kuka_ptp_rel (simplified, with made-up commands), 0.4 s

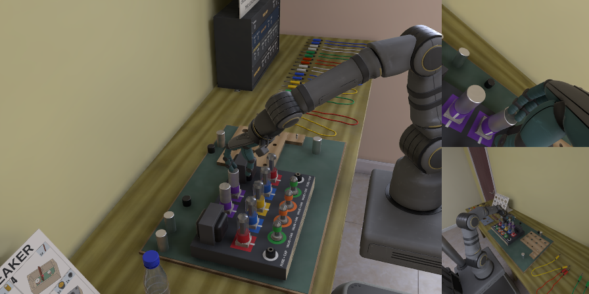R joints -33 8 -1 105 -37 45 67, 481 186 144, 0 0 -100, 97 -23 0, 31, tips 13 17 105, 18 61 105, 3 61 105. Torso joints 460. Base. Camera 194 988 781, 32 -77 -55, -94 -35 -5

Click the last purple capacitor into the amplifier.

PTP_REL {A1 -0.15, A2 0.78, A3 -0.18, A4 1.01, A5 -1.10, A6 -1.42, A7 1.55}
GRIP(31.3)
SET_index({index_x -1.0, index_y -0.1, index_z 0.0})
